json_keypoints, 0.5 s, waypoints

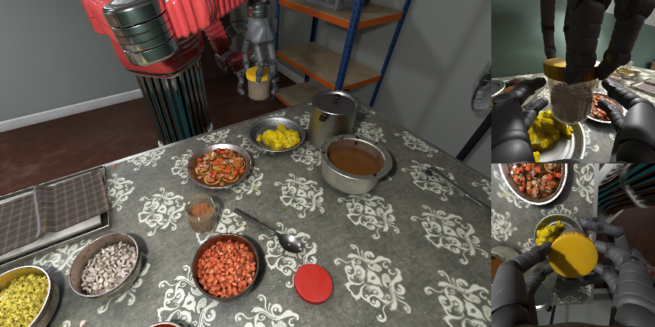R 433 -151 227, 0 0 -100, -68 73 0, 57, tips 19 -36 146, 18 37 146, -18 36 146, -18 -36 146. L 430 -147 178, 29 -96 0, -96 -29 0, 83, tips 18 50 147, 18 -49 147, -18 -49 147, -18 50 147. Camera 645 -842 545, -26 67 -70, 94 33 -4
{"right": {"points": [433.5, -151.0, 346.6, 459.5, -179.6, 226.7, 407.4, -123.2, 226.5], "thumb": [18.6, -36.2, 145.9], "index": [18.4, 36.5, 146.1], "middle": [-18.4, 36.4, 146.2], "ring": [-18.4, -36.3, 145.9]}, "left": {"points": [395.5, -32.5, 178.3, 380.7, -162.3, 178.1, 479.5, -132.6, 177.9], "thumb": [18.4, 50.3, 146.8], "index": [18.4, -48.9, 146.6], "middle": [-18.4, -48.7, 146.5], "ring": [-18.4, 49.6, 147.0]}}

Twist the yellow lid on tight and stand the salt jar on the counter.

{"right": {"points": [440.6, -171.6, 344.0, 462.3, -194.1, 224.0, 418.6, -150.0, 223.9], "thumb": [17.2, -2.1, 134.0], "index": [23.4, -13.5, 124.1], "middle": [-13.4, -12.6, 125.2], "ring": [-13.4, 12.7, 125.9]}, "left": {"points": [389.6, -18.9, 177.4, 374.3, -148.9, 177.0, 474.6, -118.4, 176.9], "thumb": [18.4, 51.0, 146.1], "index": [18.4, -49.9, 146.6], "middle": [-18.4, -49.8, 146.2], "ring": [-18.4, 49.8, 146.6]}}
